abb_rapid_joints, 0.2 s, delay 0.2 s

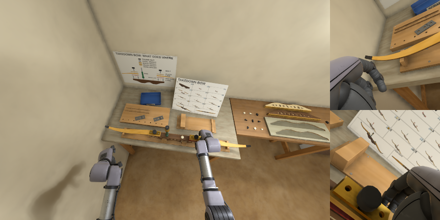R joints 7 -2 77 -8 -47 11, 521 -267 100, 0 0 -100, 99 -13 0, 33, tips 15 23 124, 23 71 125, 5 70 125, -12 43 56, -28 40 51. L joints -18 3 111 -14 -60 27, 378 323 164, 0 0 -100, -92 -38 0, 29, tips 15 -16 108, 24 -76 110, 5 -44 74, -11 -40 66, -27 -37 59. Torso joints 719. Base. Head 0 58. Camera 229 0 968, 53 0 -85, 0 -100 0
T_ROB_R: MoveAbsJ [6.8,-2.1,76.8,-8.5,-47.2,10.7], vmax, fine, tool0;
T_ROB_R: g_MoveTo 32.7;
T_ROB_R: Set_thumb [15.3,22.9,124.5];
T_ROB_R: Set_index [22.6,70.7,125.3];
T_ROB_R: Set_middle [5.0,70.4,125.4];
T_ROB_R: Set_ring [-11.8,43.2,56.2];
T_ROB_R: Set_little [-27.8,40.4,50.7];
T_ROB_L: MoveAbsJ [-17.5,2.8,110.8,-13.6,-59.6,27.5], vmax, fine, tool0;
T_ROB_L: g_MoveTo 28.6;
T_ROB_L: Set_thumb [15.3,-16.2,108.4];
T_ROB_L: Set_index [23.6,-76.1,109.8];
T_ROB_L: Set_middle [5.0,-43.5,74.4];
T_ROB_L: Set_ring [-11.3,-40.0,65.6];
T_ROB_L: Set_little [-27.0,-37.3,59.2];
Set_torso [718.7];
Set_base [0.0,0.0,0.0];
Set_head [0.0,57.9];

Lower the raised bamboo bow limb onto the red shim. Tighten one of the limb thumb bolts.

T_ROB_R: MoveAbsJ [7.1,-2.1,76.3,-8.6,-47.0,10.8], vmax, fine, tool0;
T_ROB_R: g_MoveTo 17.7;
T_ROB_R: Set_thumb [16.3,39.9,120.0];
T_ROB_R: Set_index [22.6,61.7,123.3];
T_ROB_R: Set_middle [4.0,61.9,122.5];
T_ROB_R: Set_ring [-11.7,43.2,56.1];
T_ROB_R: Set_little [-27.8,40.4,50.6];
T_ROB_L: Set_thumb [15.4,-16.1,108.4];
T_ROB_L: Set_index [23.5,-76.2,109.8];
T_ROB_L: Set_middle [5.0,-43.5,74.5];
T_ROB_L: Set_ring [-11.5,-40.2,65.2];
T_ROB_L: Set_little [-27.2,-37.3,59.3];
Set_base [-0.1,0.0,0.0];
